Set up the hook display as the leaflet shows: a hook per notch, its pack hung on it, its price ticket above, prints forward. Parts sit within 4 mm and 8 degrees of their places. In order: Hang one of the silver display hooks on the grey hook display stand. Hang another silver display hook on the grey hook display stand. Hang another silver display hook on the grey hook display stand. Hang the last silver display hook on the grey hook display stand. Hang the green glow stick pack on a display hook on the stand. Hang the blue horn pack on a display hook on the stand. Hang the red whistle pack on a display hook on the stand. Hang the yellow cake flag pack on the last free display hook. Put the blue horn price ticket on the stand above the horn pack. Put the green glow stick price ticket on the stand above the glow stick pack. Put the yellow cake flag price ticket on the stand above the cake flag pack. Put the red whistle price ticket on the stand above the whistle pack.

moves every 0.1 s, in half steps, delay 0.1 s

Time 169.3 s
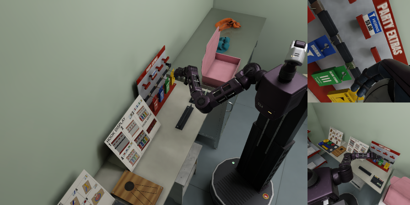C549 R525817578512591540413490548017t513525605i520554605m505554605r491534555l482533550e555786487

R543530512
R565548520500500498500
R578558524502500498500
R586566524
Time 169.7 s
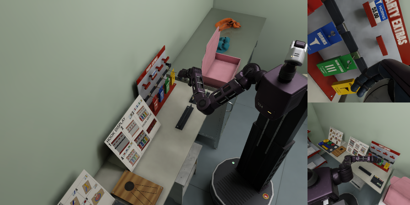C549 R535824581513591540413491548017t513525605i520554605m505554605r491534555l482533550e559792489

R590568525502498500500
R590570525502498498500
R590570525e558554527
R589568526e558548527
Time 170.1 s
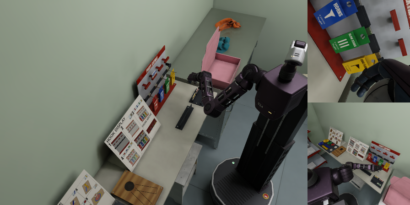C549 R553839587513590541412492547017t513525605i520554605m505554605r491534555l482533550e570805493

R587568526500500498500e564546526
R589568526502498498500e570544527
R584568522502498498500e570536525
R567568518e559528519
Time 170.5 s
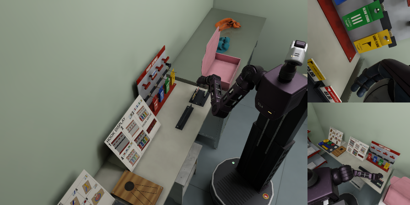C549 R571854593514590542412492546017t513525605i520554605m505554605r491534555l482533550e584815499

R545566510e546520516
R523564504e531512510
R510558500
R502548498
